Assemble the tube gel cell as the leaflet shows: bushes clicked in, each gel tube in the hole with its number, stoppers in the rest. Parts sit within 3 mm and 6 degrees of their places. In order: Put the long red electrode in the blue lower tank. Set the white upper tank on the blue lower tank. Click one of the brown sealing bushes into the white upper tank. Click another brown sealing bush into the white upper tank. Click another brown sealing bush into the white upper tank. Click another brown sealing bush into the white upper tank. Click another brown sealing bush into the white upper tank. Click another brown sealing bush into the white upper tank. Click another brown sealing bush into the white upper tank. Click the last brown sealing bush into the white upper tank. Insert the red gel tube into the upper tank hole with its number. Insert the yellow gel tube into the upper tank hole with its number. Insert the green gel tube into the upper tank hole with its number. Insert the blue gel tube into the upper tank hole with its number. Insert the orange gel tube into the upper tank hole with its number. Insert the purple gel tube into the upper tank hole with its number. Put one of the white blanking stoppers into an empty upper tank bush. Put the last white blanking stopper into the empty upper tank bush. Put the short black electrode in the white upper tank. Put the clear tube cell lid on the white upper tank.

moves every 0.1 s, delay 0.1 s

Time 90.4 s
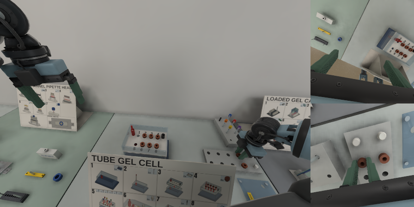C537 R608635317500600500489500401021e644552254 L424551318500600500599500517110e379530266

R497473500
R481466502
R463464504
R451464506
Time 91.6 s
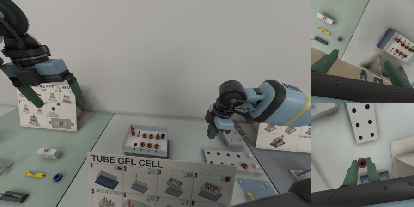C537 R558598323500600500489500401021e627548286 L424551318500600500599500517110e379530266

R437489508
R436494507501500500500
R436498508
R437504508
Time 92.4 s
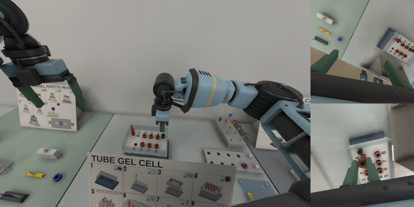C537 R504596329500600500489500401021e580545313 L424551318500600500599500517110e379530266

R442520507
R455520506
R471519504
R487512503
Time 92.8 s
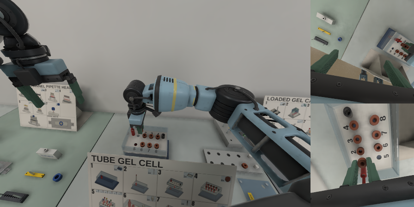C537 R480604331500600499489499401021e556549315 L424551318500600500599500517110e379529266

R497504501501500500500
hold
R501500500
hold
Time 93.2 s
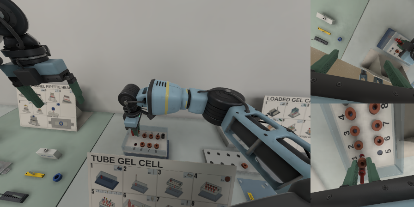C537 R476607332500600500489500401021e552550314 L424550318500600500599500517110e379529266

hold
hold
R501500500
hold
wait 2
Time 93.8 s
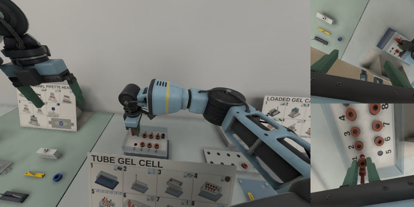C537 R477607332500600500488500401021e553550314 L424551318500600500599500517110e379530266

R500507500
R500514501
R500516501
R500514501
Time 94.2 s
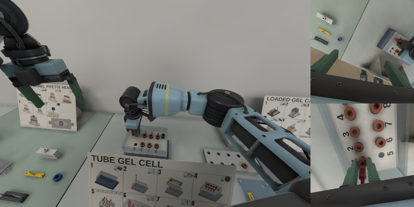C537 R477611332500600500488500401021e552552314 L424551318500600500599500517110e379530266

R501514500
R501514500
R500512500
hold
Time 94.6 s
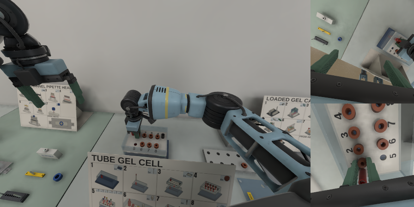C537 R477614333499600500488500401021e552554315 L424551318500600500599500517110e379530266

R500508500
R500503500
R500500500
R500497500
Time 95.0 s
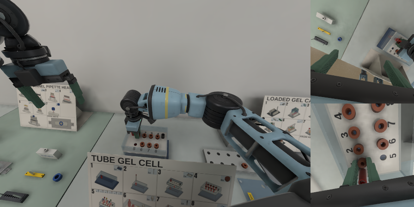C537 R477614332500600500488500401021e552554314 L424551318500600500599500517110e379530266

R500496500
hold
hold
hold
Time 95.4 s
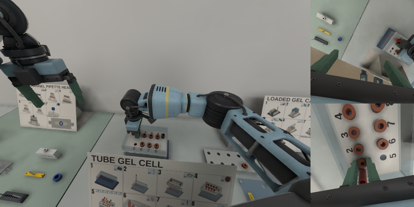C537 R477613332500600500488500401021e553554314 L424550318500600500599500517110e379529266

R500502500
R500504500
hold
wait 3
R500501500500500500511
